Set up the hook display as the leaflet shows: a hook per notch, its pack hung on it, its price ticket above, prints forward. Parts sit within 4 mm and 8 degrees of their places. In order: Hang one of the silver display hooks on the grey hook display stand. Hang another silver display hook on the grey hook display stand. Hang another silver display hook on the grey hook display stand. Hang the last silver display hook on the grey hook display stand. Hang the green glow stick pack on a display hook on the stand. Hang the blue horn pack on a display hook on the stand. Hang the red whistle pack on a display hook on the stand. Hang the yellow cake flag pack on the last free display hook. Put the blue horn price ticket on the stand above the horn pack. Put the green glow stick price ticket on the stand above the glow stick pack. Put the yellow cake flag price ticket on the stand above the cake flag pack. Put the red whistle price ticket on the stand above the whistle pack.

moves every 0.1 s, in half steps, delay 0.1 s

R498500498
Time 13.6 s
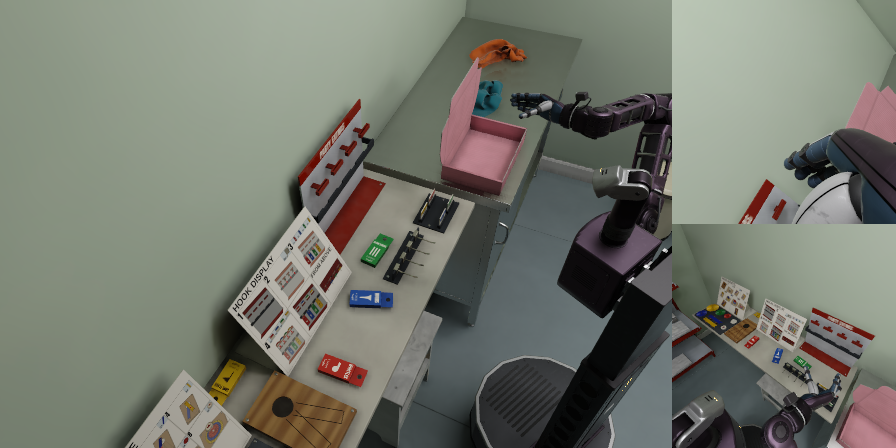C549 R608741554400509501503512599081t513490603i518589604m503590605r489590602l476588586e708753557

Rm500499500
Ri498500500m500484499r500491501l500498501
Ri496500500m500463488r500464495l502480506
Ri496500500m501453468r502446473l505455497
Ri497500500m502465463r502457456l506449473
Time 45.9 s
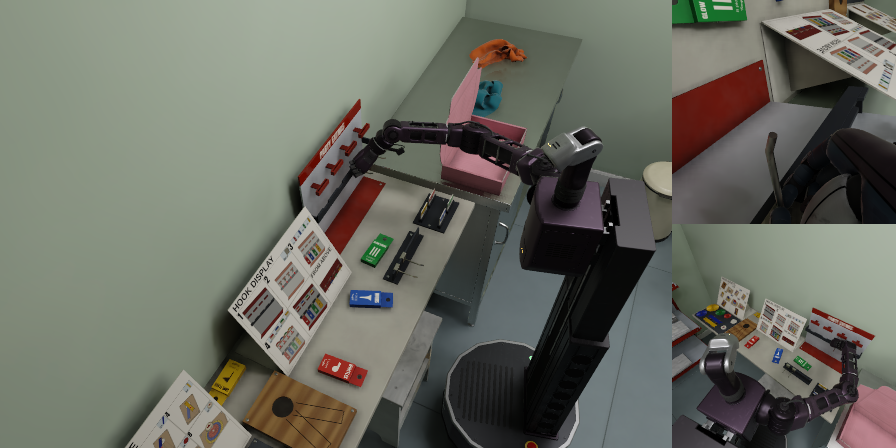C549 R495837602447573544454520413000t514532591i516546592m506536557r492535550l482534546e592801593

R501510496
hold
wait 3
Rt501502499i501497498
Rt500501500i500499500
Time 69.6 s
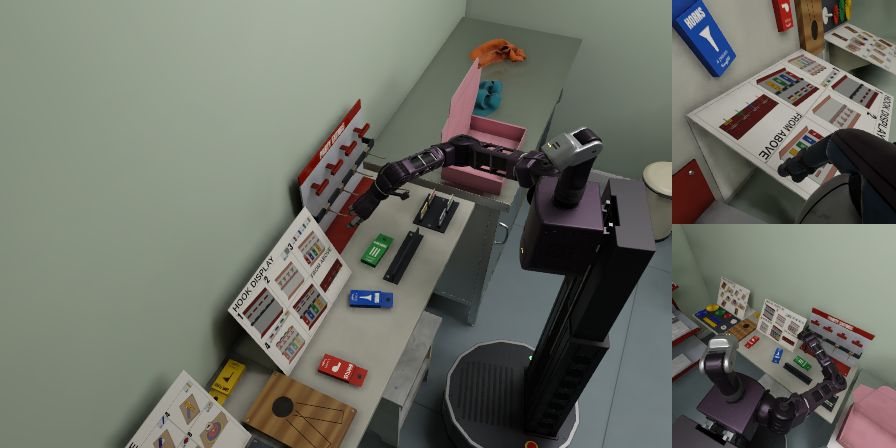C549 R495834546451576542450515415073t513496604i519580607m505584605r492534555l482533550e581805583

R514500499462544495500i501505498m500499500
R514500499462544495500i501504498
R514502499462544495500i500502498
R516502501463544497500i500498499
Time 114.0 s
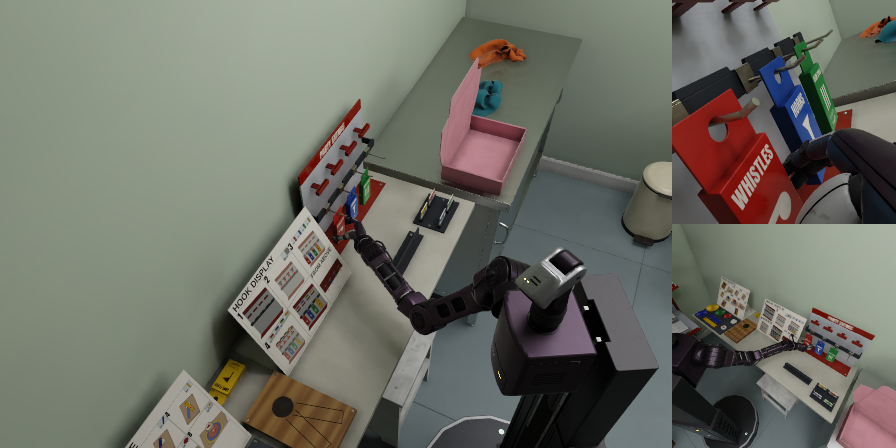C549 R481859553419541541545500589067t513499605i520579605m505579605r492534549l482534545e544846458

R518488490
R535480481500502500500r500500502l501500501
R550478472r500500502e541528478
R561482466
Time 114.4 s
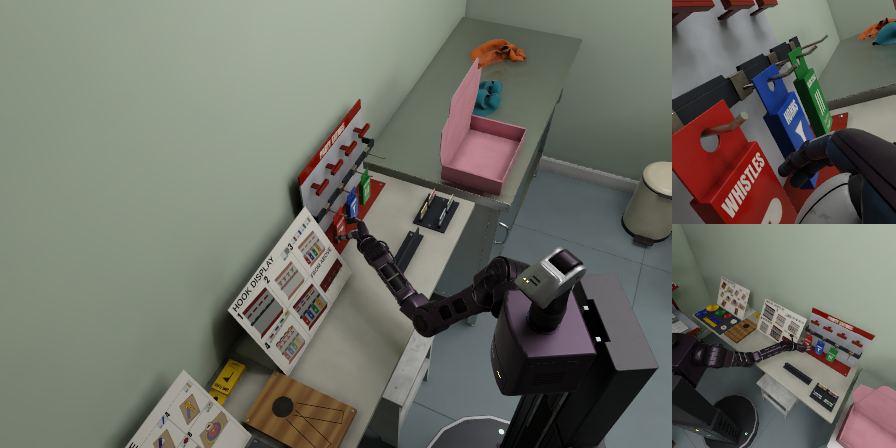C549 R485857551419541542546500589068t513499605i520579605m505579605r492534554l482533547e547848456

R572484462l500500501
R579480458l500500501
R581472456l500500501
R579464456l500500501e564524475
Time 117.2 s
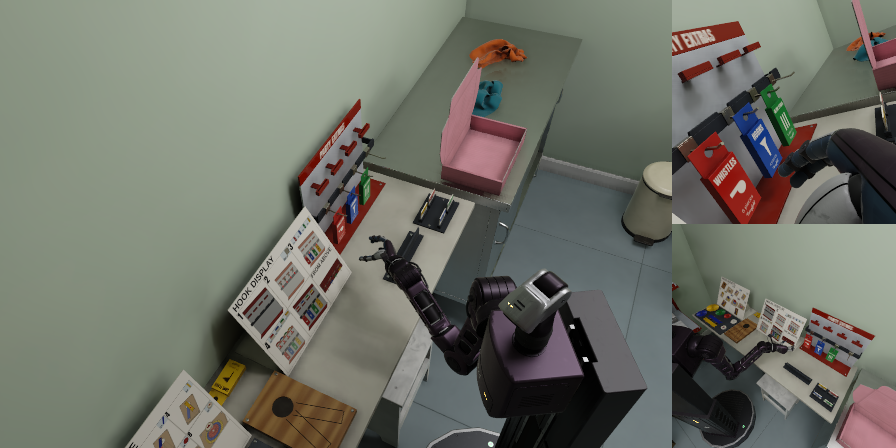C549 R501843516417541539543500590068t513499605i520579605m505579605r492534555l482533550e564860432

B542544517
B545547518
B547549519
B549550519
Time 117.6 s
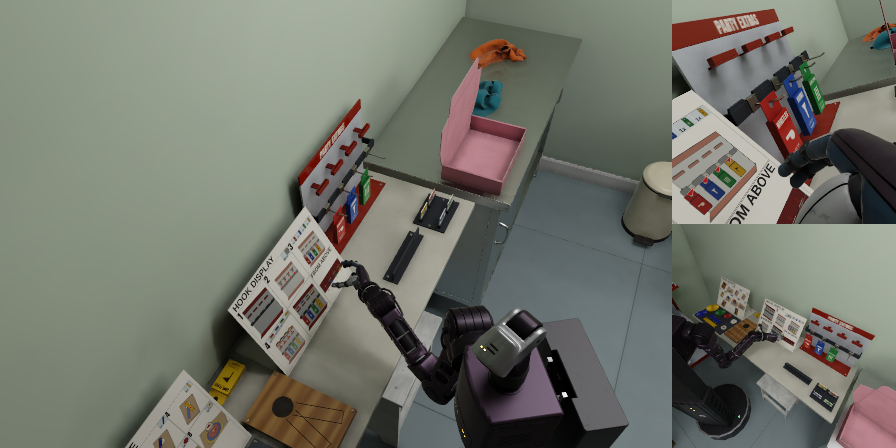C549 R479843492416541535538500592068t513499605i520579605m505579605r492534555l482533550e546860411

B550551520
B550552520
B550552520
B548551520
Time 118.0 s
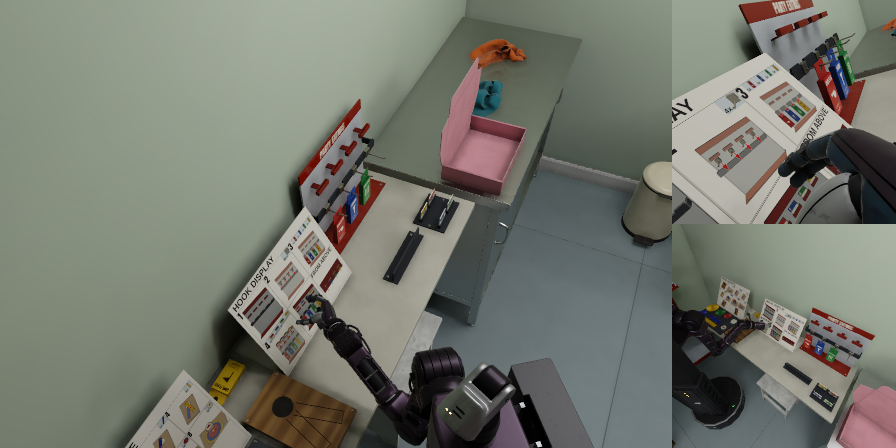C549 R453844461414541530533500595068t513499605i520579605m505579605r492534555l482533550e526860384

B547549519
B545547518
B542544517
B539540516
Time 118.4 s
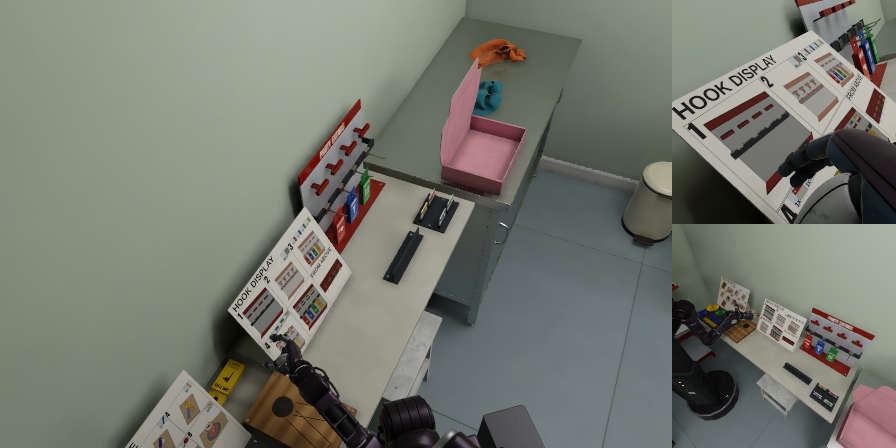C549 R431843429412541525527500596068t513499605i520579605m505579605r492534555l482533550e508860357

B535535514
B531531512
B526527510
B521523508
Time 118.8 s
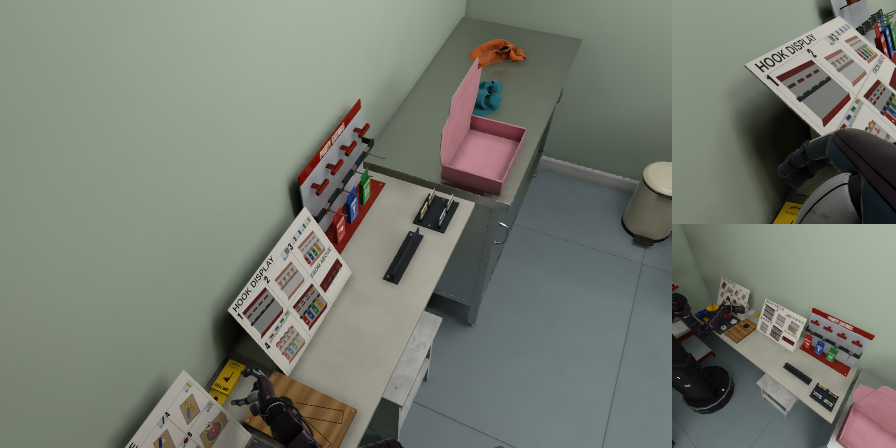C549 R415844405411541521523500597068t513499605i520579605m505579605r492534555l482533550e495860336

B516517507
B511511505
B505505502
hold
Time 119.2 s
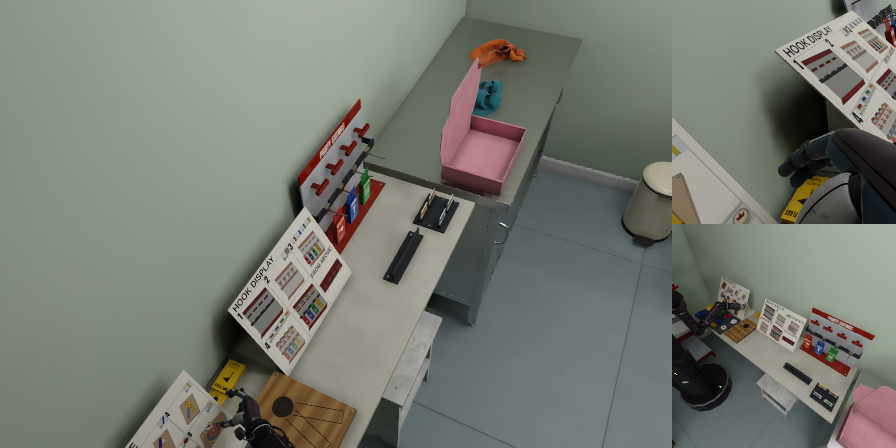C549 R408843392411541519521500598068t513499605i520579605m505579605r492534555l482533550e490860326

hold
hold
hold
hold
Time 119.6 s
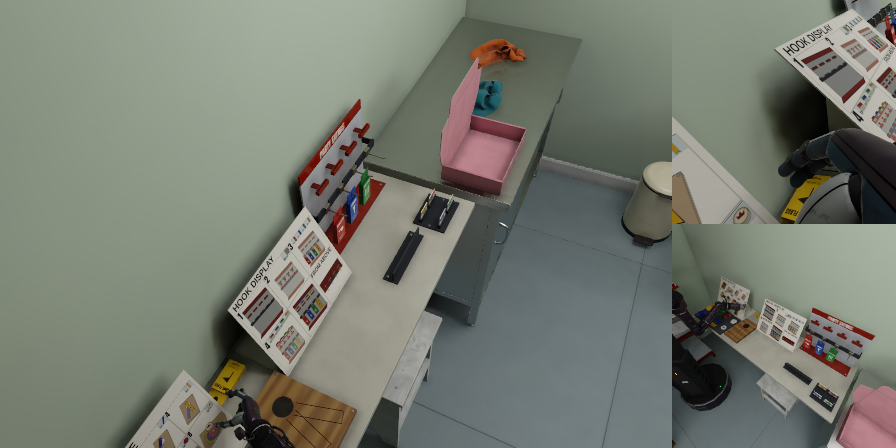C549 R408844393411541519521500598068t513499605i520579605m505579605r492534555l482533550e489860326

hold
hold
R499492506504492491500t500501500i500499500m500499500
R497484517509484482500t500504500m500498500
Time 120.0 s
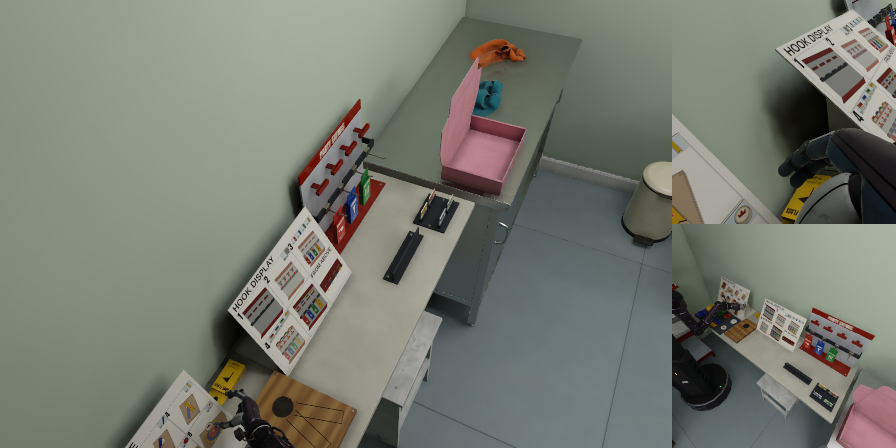C549 R408843393411541519521500598068t513499605i520579605m505579605r492534555l482533550e489860326

R496478529515476473500t500501500i500501500m501500500
R493474536518472466500i500499500m501500500
R492472540519466460500
R490474545520464457500
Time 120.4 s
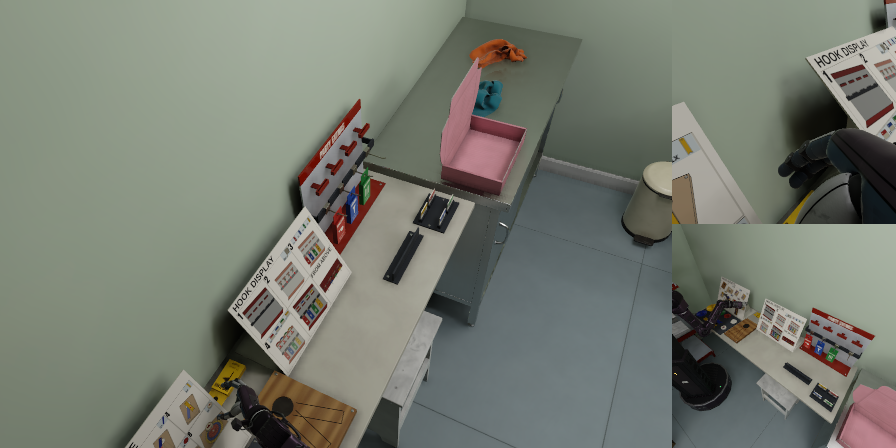C549 R407840398417555510505489599065t513501605i520579605m506578605r492534555l482533550e491858343

R489476549522464457500
R489480549520464457500
R488484551520464457500
R488490551522464457500
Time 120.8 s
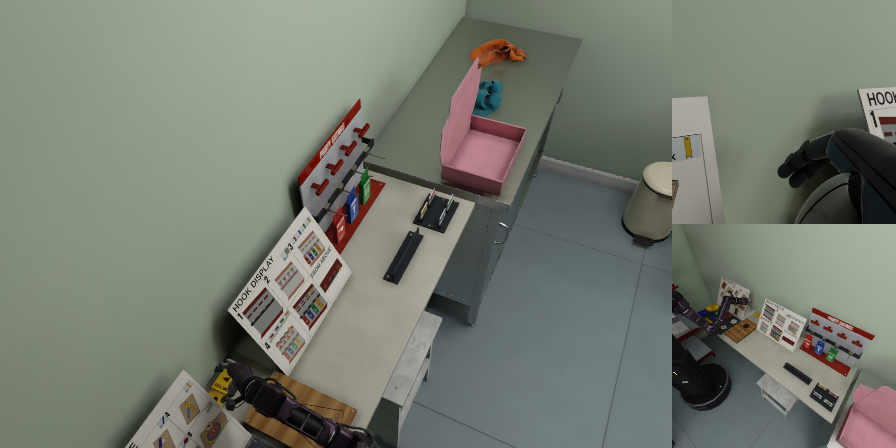C549 R406836408437577501474477594065t513501605i519578605m506578605r492534555l482533550e493847367

R486498554522464457500
R486508554520464457500e493422569
R488520551520466457500
R487534547523466459500
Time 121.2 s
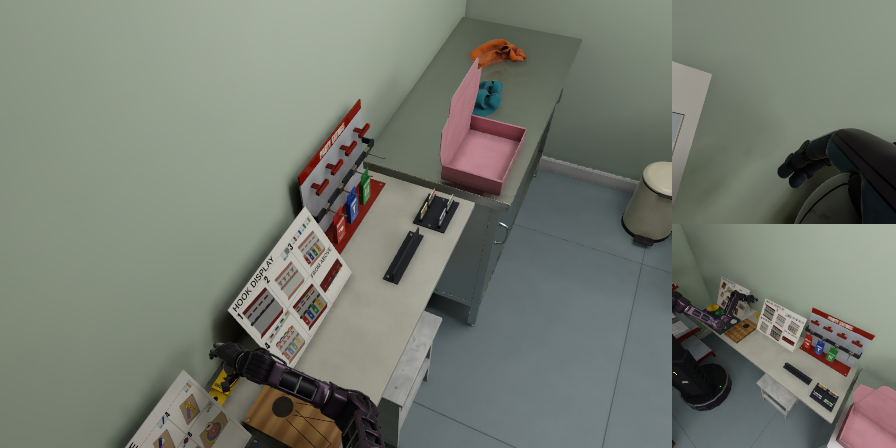C549 R403837420464593501443477579065t513501605i519578605m506578605r492534555l482533550e492831384

R488552541523464459500
R487568539521464459500
R490578534519468462500
R491578528518472466500
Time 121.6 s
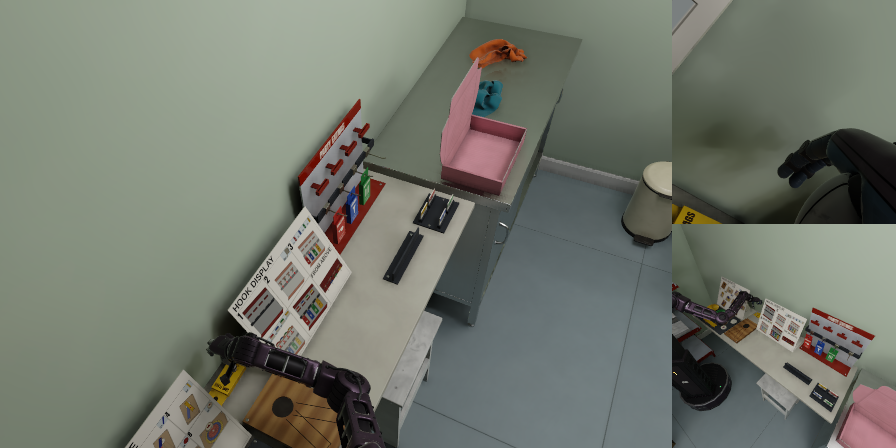C549 R402847430492599510420488558065t513501605i519578605m506578605r492534555l482533550e487819391

R496576519513478475500
R496570513509486484500
R499568506507492493500
R500564502
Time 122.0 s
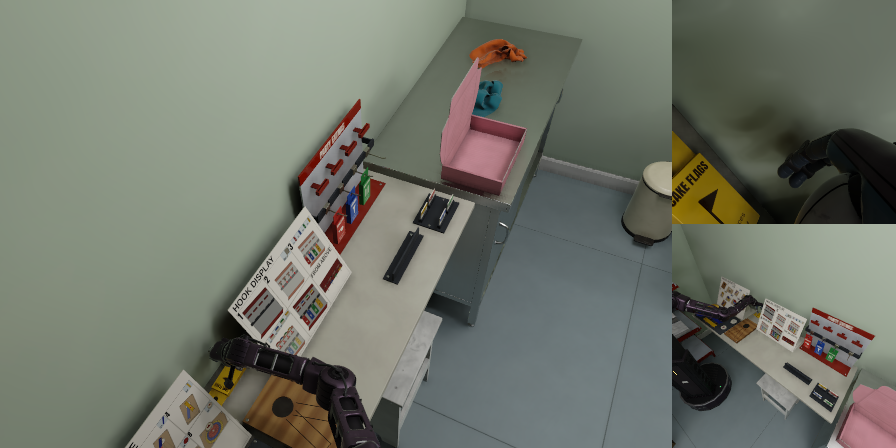C549 R401863435509598519410500544065t513501605i519578605m506578605r492534555l482533550e480816391

R502556500
R502542498500500500500
R501522496
R501506496
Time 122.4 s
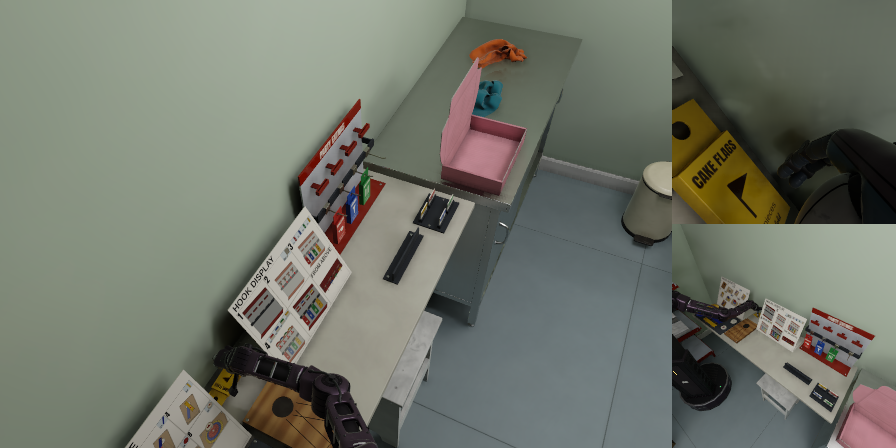C549 R401875436510597520410500543065t513501605i519578605m506578605r492534555l482533550e477820388

R502500498
hold
hold
R501504485
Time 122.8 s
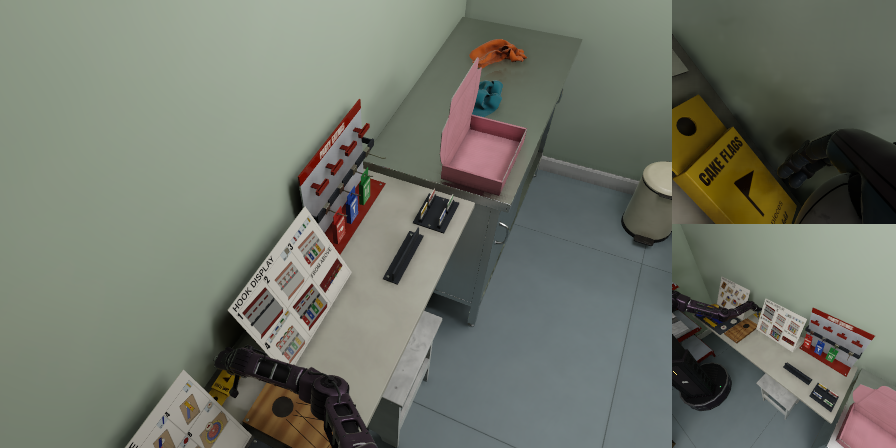C549 R401876436510597520410500543065t513501605i519578605m506578605r492534555l482533550e477821388

R503508475
R504512479
R506510491
R510506500
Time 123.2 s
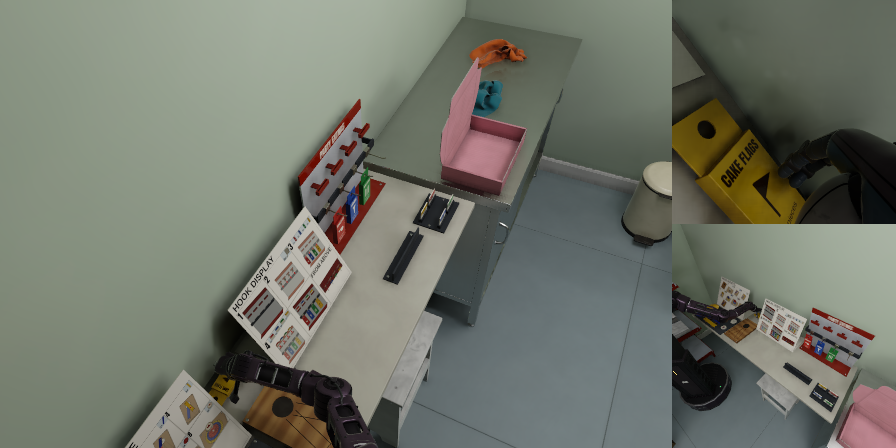C549 R401878433510597521410500543065t513501605i519578605m506578605r492534555l482533550e479822387

R515502503
R517500503
R515498503
R505492503i501499500
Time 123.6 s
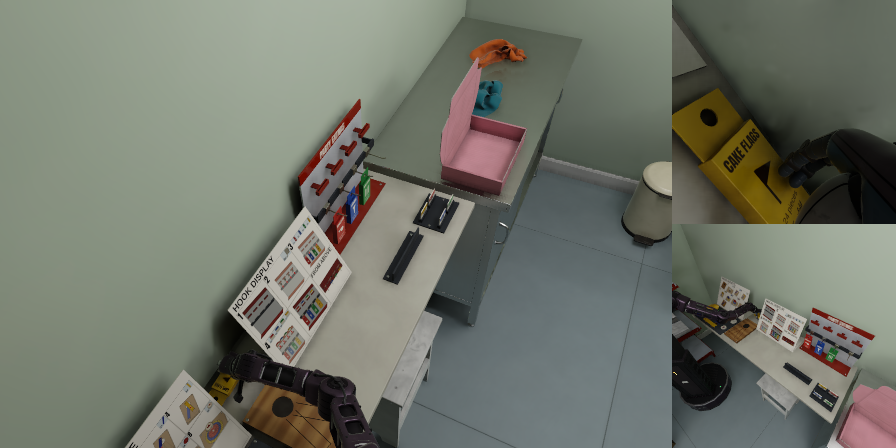C549 R404878434509597521410500543066t513501605i520579605m506578605r492534555l482533550e481823388

R491486504
R481484506500500500500
R477486507
R487490505i499500500
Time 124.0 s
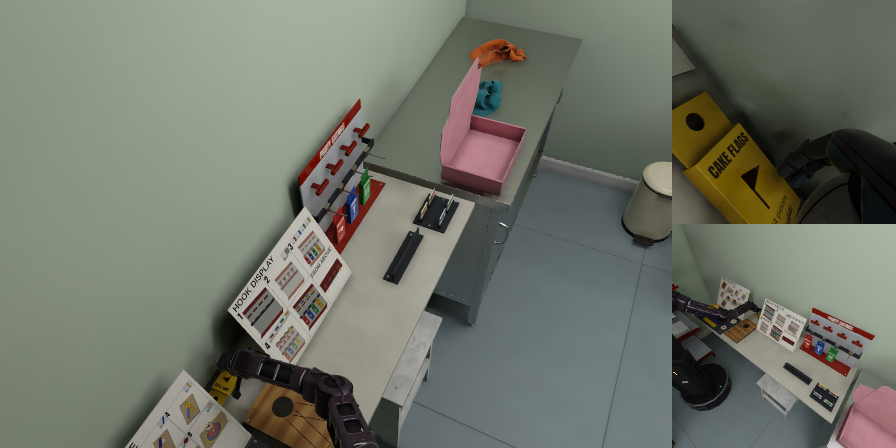C549 R402876435510597520410500543065t513501605i520578605m506578605r492534555l482533550e479821388

R496494501
hold
hold
R503506485
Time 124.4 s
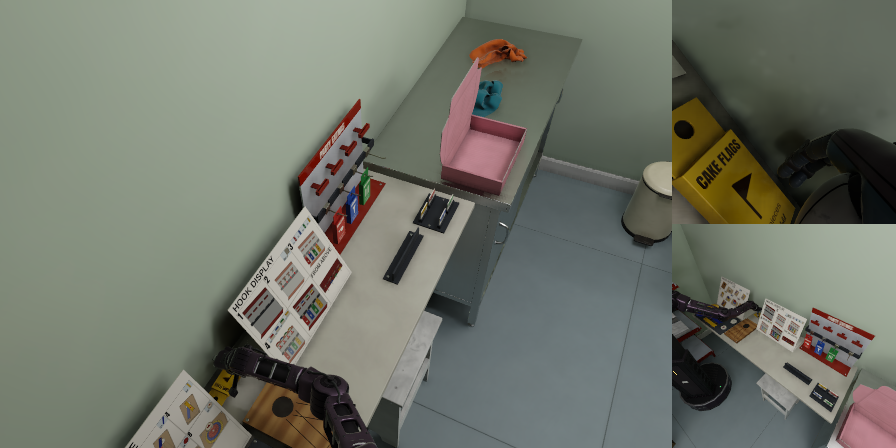C549 R401875436510597520410500543065t513501605i520578605m506578605r492534555l482533550e477820388

R505514475
R506516478
R504514489
R510508498
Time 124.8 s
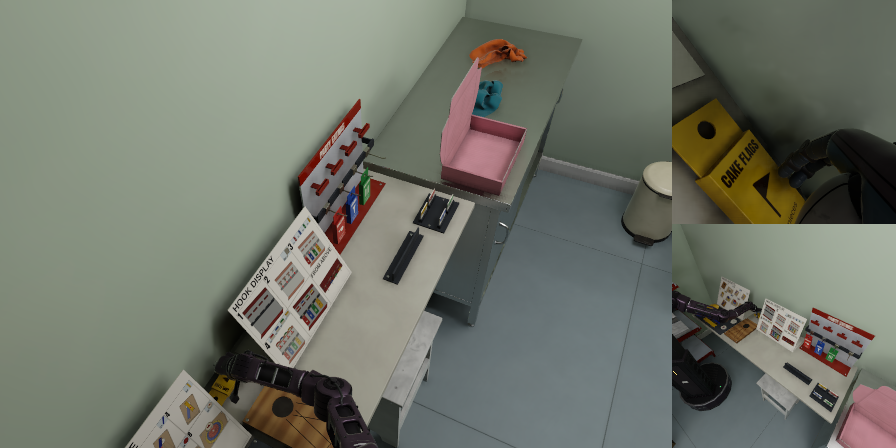C549 R401878433510597520410500543065t513501605i520578605m506578605r492534555l482533550e479822387

R517502503
R519502504i501499500
R515498503
R505494503
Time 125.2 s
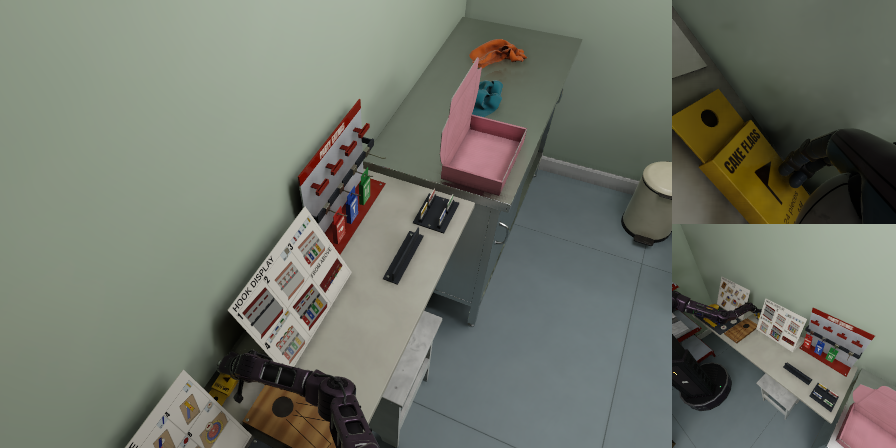C549 R404878434509597520410499543066t513501605i520580605m506578605r492534555l482533550e481823388

R493488505i500498501
R481482506
R477482507
R484488503
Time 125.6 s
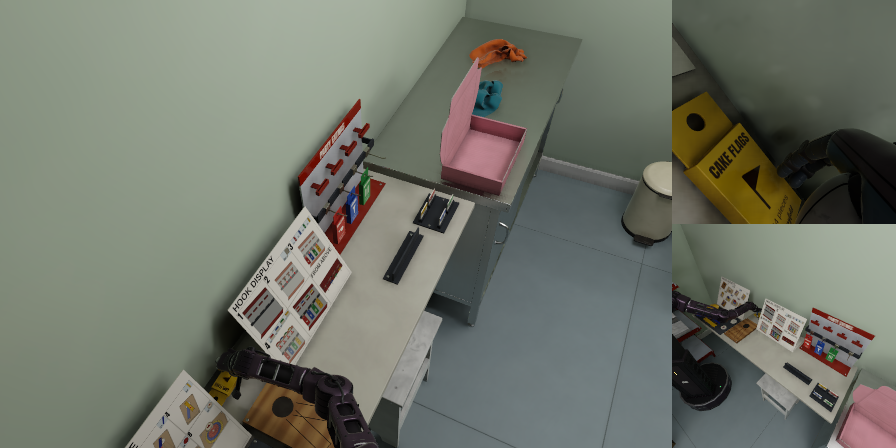C549 R402876435510597520410500543065t513501605i520578606m506578605r492534555l482533550e479821388

hold
R502498498
hold
hold
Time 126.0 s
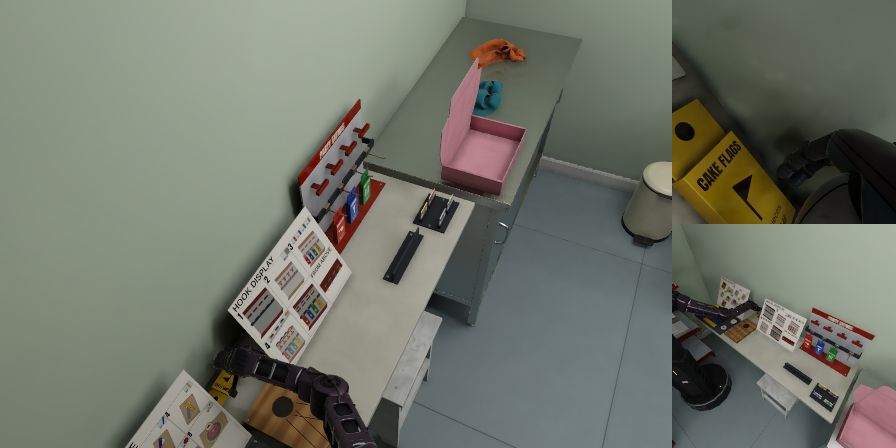C549 R401875436510597520410500543065t513501605i520578606m506578605r492534555l482533550e477820388

R504506487
R506514478
R506516480
R506514491500498500500
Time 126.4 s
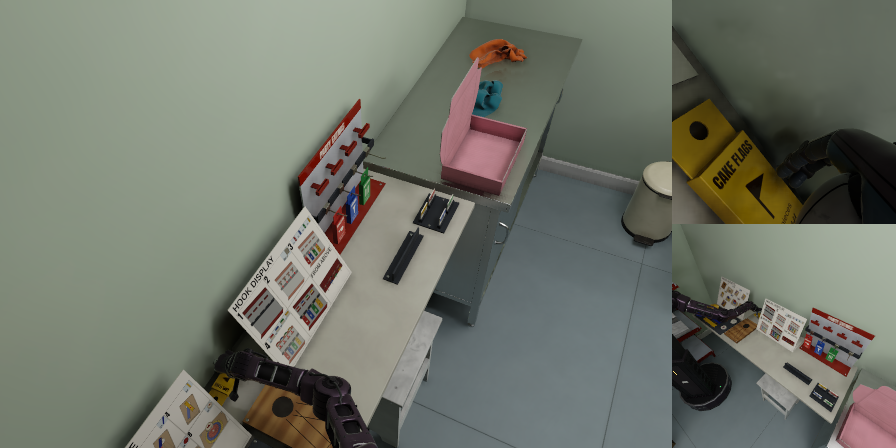C549 R401877433510597520410500543065t513501605i520578606m506578605r492534555l482533550e478821388

R510508498
R517504503i500500499
R519502504
R517498503
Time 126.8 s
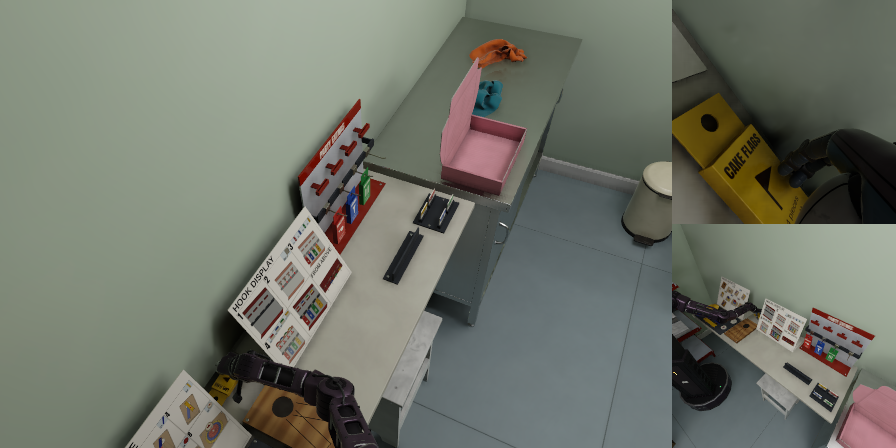C549 R403878434509597520409499542066t513501605i520579605m506578605r492534555l482533550e480822388

R505494503i499498500
R493488505
R481484506
R479482506
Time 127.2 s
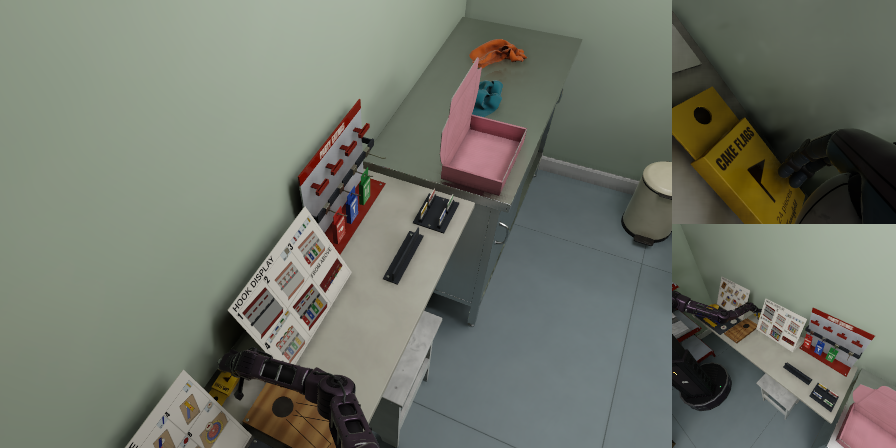C549 R403877435509597520409500542065t513501605i520578605m506578605r492534555l482533550e481822388

R486488503
hold
R500498498
hold
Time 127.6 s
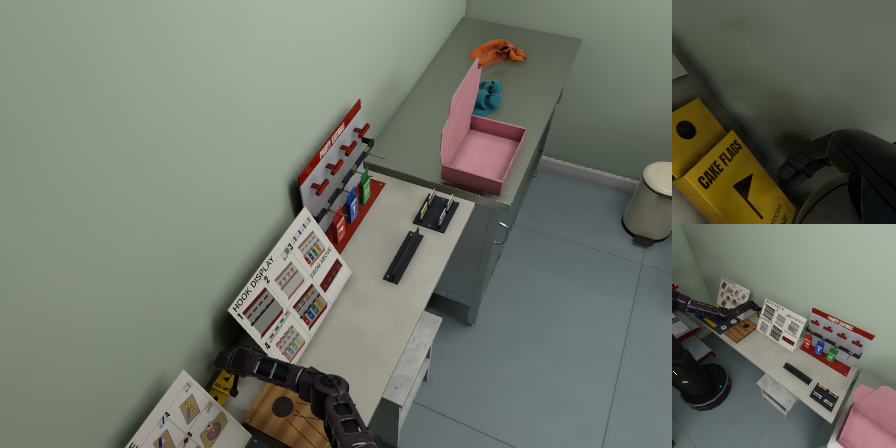C549 R401875436510597520409500542065t513501605i519578605m506578605r492534555l482533550e477820388

hold
R510502490
R519506482502502500500e528502507
R519510482
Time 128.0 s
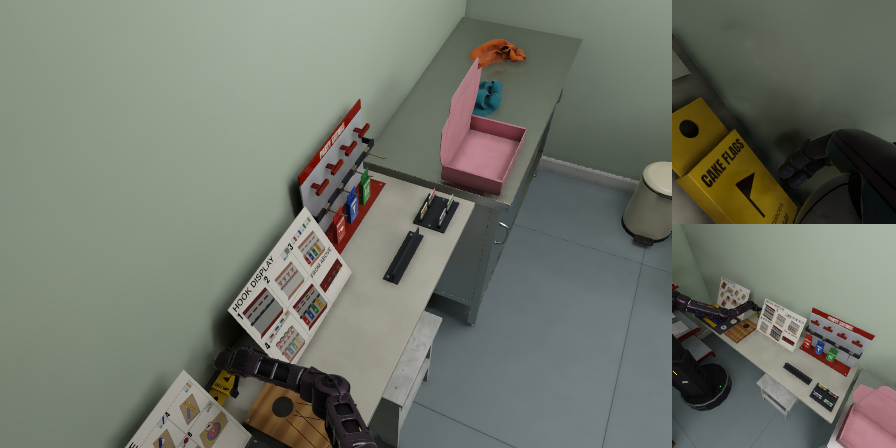C549 R402876435510597520409500542065t513501605i519578605m506578605r492534555l482533550e478820388

R510510488
R505508493
hold
hold
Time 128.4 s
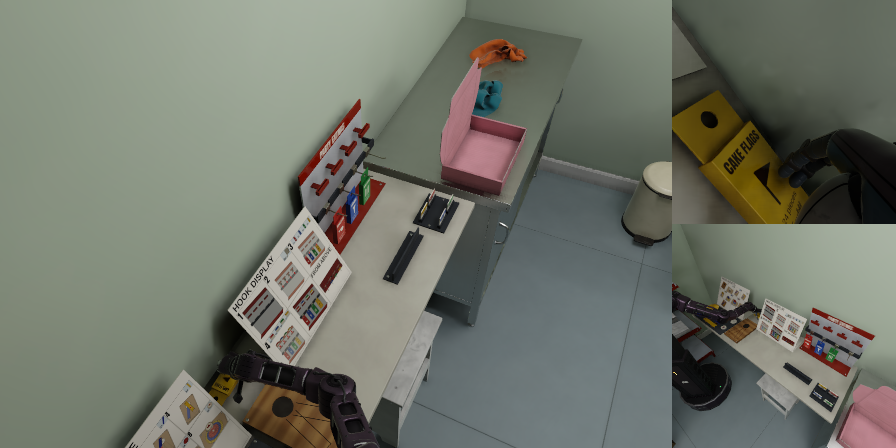C549 R404878433510597521410500543065t513501605i519578605m506578605r492534555l482533550e481821389

hold
R500500498
R500502498
hold
R502504498
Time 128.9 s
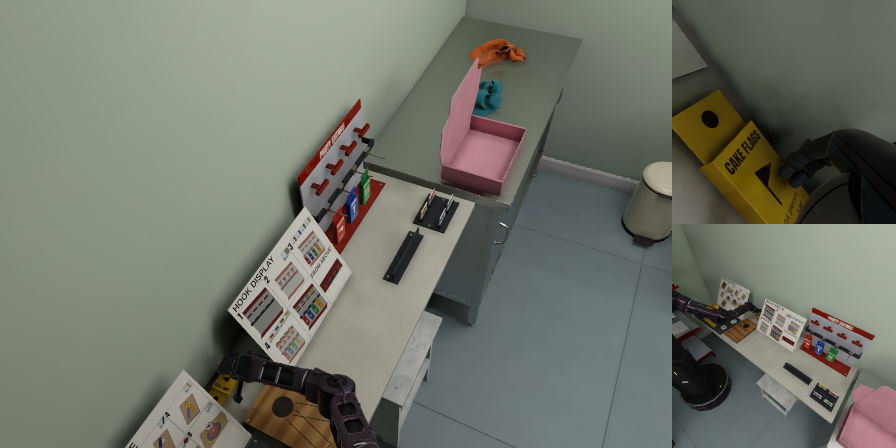C549 R404878433510597521410500543065t513501605i519578605m506578605r492534555l482533550e481821389

R504504497i501501501
R506506497
R509506496
R513506495
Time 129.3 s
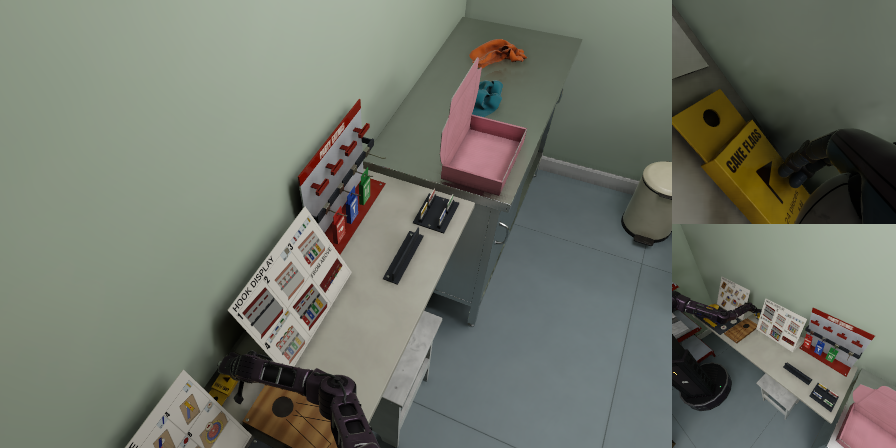C549 R404878433509597521410499543066t513501605i520579606m506578605r492534555l482533550e481822389

R516504497i501498500
R518504497i501496500
R517504495i500494500
R517504495i500494501
